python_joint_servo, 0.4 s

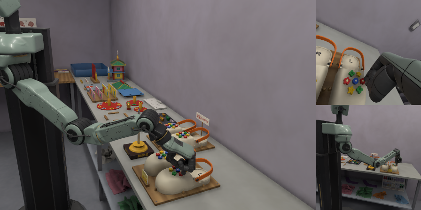R joints -57 55 61 13 -76 -17, 468 710 103, 2 9 -100, 25 96 9, 0, tips 27 53 96, 23 58 149, 8 52 90, -14 49 80. Torso joints 494. Base. Camera 1264 453 667, -93 17 -33, 16 99 4
arm.servo_j([-0.992, 0.954, 1.071, 0.220, -1.319, -0.297])
arm.gripper.move(0.000)
arm.move_thumb(0.027, 0.053, 0.096)
arm.move_index(0.023, 0.058, 0.149)
arm.move_middle(0.008, 0.052, 0.090)
arm.move_ring(-0.014, 0.049, 0.080)
torso.move(0.494)
base.move(0.000, 0.000, 0.000)

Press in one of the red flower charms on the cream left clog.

arm.servo_j([-1.000, 0.946, 1.117, 0.213, -1.355, -0.282])
